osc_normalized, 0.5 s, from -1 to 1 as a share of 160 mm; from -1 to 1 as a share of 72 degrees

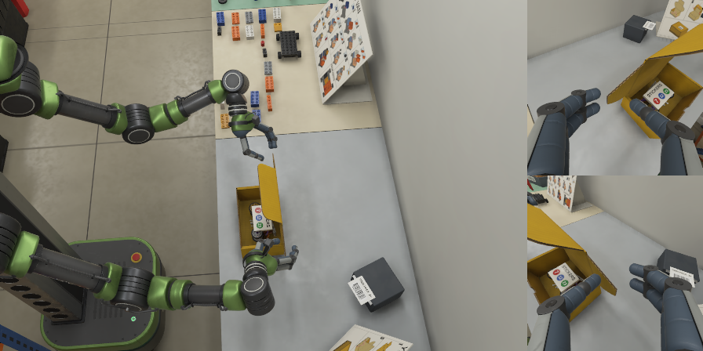R 766 -168 1018, 60 57 -56, 75 -65 14, 39, tips 0 -29 146, 12 28 147, -12 28 147. L 740 175 996, 56 -51 -65, -67 -74 0, 40, tips 0 29 145, 12 -28 146, -12 -28 147. Base. Camera 704 -713 2419, 1 49 -87, 100 -7 -3

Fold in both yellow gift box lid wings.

[0.012, -0.008, -0.011, 0.004, 0.029, -0.005, 0.37, 0.000, 0.000, 0.000, 0.000, 0.000, 0.000, 0.000, 0.000, 0.000, 0.039, 0.006, 0.032, -0.005, -0.005, -0.007, 0.36, 0.000, 0.000, 0.007, 0.000, 0.000, 0.000, 0.000, 0.000, 0.000, 0.000, 0.000, 0.000]
